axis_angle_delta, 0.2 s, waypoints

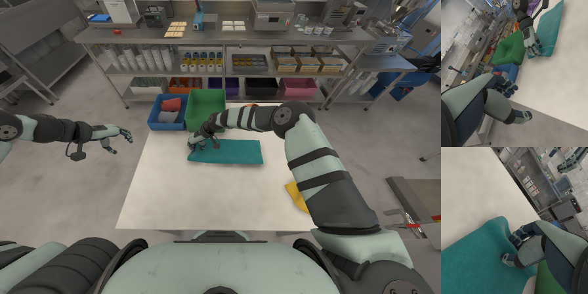R 513 112 817, 1 0 -100, -1 100 0, 27, tips 13 18 104, 18 58 105, 4 57 104, -10 55 103. L 431 365 963, 0 0 -100, -81 59 0, 50, tips 13 -8 104, 18 -71 106, 4 -71 105, -10 -71 102. Base. Head 0 56. Camera 124 3 1411, 56 0 -83, 0 -100 0

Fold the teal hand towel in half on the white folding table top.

right position: 0.0 -0.4 -0.3; rotation: -0.14 0.69 -0.71 0.8; gripper: 2.1; thumb: 0.0 0.2 0.1; index: 0.0 -0.5 0.0; middle: 0.0 -0.3 0.1; ring: 0.0 -0.6 -0.1
left position: 0.1 0.0 0.0; rotation: -0.39 0.92 0.01 0.3; gripper: 5.0; thumb: 0.0 0.0 0.0; index: 0.0 0.0 0.0; middle: 0.0 0.0 0.0; ring: 0.0 0.0 0.0
base: 0.0 0.0 0.0
